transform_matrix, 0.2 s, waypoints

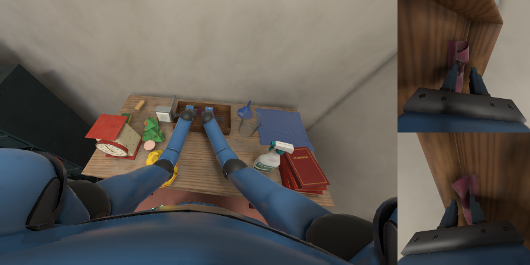R 757 13 46, 81 0 -58, -58 0 -81, 30. L 757 133 45, 81 0 -59, 59 0 81, 30. Base. Camera 101 8 750, 55 7 -83, 12 -99 0
right matrix: -0.002 -0.584 0.812 0.757 -1.000 0.001 -0.001 0.013 0.000 -0.812 -0.584 0.046; gripper: 0.030
left matrix: -0.001 0.586 0.810 0.757 1.000 0.005 -0.002 0.133 -0.005 0.810 -0.586 0.045; gripper: 0.030
base: 0.000 0.000 0.000

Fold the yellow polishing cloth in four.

right matrix: -0.002 -0.594 0.805 0.747 -1.000 -0.004 -0.005 0.013 0.006 -0.805 -0.594 0.055
left matrix: -0.002 0.596 0.803 0.747 1.000 0.003 0.000 0.133 -0.002 0.803 -0.596 0.055
